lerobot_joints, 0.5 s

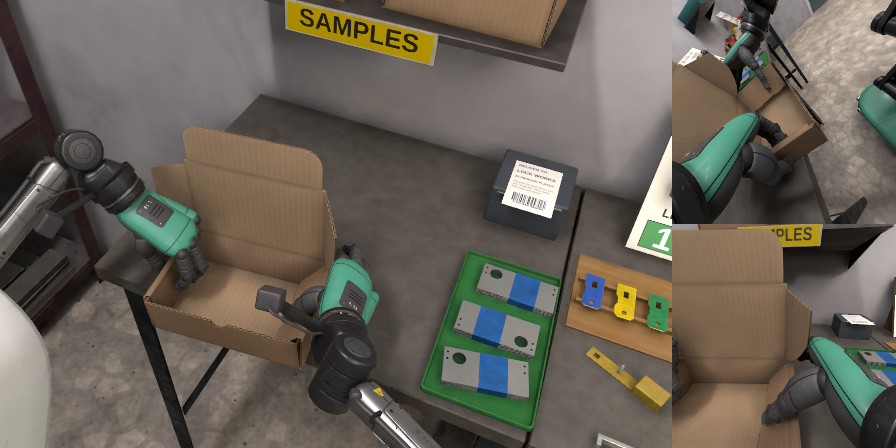R joints 55 44 -74 114 1 -45 109, 536 -4 912, 33 61 -72, 94 -15 30, 95, tips 16 -8 123, 21 98 126, 4 106 125, -13 107 122, -28 104 102. L joints 32 26 -10 97 66 -99 -59, 481 185 884, 2 1 -100, -12 99 0, 6, tips 14 -36 123, 22 -57 123, 6 -56 123, -10 -43 54, -22 -42 51. Torso joints 261. Base. Camera 80 -227 1549, 64 27 -71, 42 -91 3
{"right_j1.pos": 54.7, "right_j2.pos": 44.3, "right_j3.pos": -73.8, "right_j4.pos": 113.6, "right_j5.pos": 1.0, "right_j6.pos": -44.8, "right_j7.pos": 109.0, "right_grip.pos": 99, "right_thumb_x.pos": 15.8, "right_thumb_y.pos": -7.5, "right_thumb_z.pos": 123.0, "right_index_x.pos": 21.0, "right_index_y.pos": 98.3, "right_index_z.pos": 126.0, "right_middle_x.pos": 3.9, "right_middle_y.pos": 106.4, "right_middle_z.pos": 125.5, "right_ring_x.pos": -12.6, "right_ring_y.pos": 106.9, "right_ring_z.pos": 121.9, "right_little_x.pos": -28.3, "right_little_y.pos": 104.2, "right_little_z.pos": 102.4, "left_j1.pos": 31.5, "left_j2.pos": 26.2, "left_j3.pos": -10.0, "left_j4.pos": 96.6, "left_j5.pos": 65.8, "left_j6.pos": -99.0, "left_j7.pos": -59.4, "left_grip.pos": 6, "left_thumb_x.pos": 13.5, "left_thumb_y.pos": -35.6, "left_thumb_z.pos": 123.0, "left_index_x.pos": 22.4, "left_index_y.pos": -56.8, "left_index_z.pos": 123.4, "left_middle_x.pos": 5.8, "left_middle_y.pos": -56.2, "left_middle_z.pos": 123.1, "left_ring_x.pos": -9.9, "left_ring_y.pos": -43.4, "left_ring_z.pos": 53.8, "left_little_x.pos": -22.0, "left_little_y.pos": -42.0, "left_little_z.pos": 51.0, "t1.pos": 261.3, "forward.pos": 0.0, "left.pos": 0.0, "turn_left.pos": 0.0}

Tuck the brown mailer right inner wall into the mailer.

{"right_j1.pos": 55.0, "right_j2.pos": 43.9, "right_j3.pos": -74.1, "right_j4.pos": 113.2, "right_j5.pos": 1.4, "right_j6.pos": -44.7, "right_j7.pos": 108.5, "right_grip.pos": 96, "right_thumb_x.pos": 12.1, "right_thumb_y.pos": -7.7, "right_thumb_z.pos": 122.9, "right_index_x.pos": 21.5, "right_index_y.pos": 93.6, "right_index_z.pos": 127.3, "right_middle_x.pos": 3.9, "right_middle_y.pos": 106.6, "right_middle_z.pos": 125.5, "right_ring_x.pos": -12.5, "right_ring_y.pos": 106.9, "right_ring_z.pos": 122.0, "right_little_x.pos": -28.2, "right_little_y.pos": 104.0, "right_little_z.pos": 102.6, "left_j1.pos": 31.7, "left_j2.pos": 25.9, "left_j3.pos": -10.1, "left_j4.pos": 94.2, "left_j5.pos": 66.0, "left_j6.pos": -98.9, "left_j7.pos": -59.9, "left_grip.pos": 0, "left_thumb_x.pos": 16.3, "left_thumb_y.pos": -46.6, "left_thumb_z.pos": 119.7, "left_index_x.pos": 22.3, "left_index_y.pos": -55.7, "left_index_z.pos": 123.1, "left_middle_x.pos": 5.8, "left_middle_y.pos": -54.2, "left_middle_z.pos": 122.4, "left_ring_x.pos": -10.1, "left_ring_y.pos": -42.7, "left_ring_z.pos": 55.8, "left_little_x.pos": -21.4, "left_little_y.pos": -41.6, "left_little_z.pos": 51.1, "t1.pos": 260.7, "forward.pos": 0.0, "left.pos": 0.0, "turn_left.pos": 0.0}
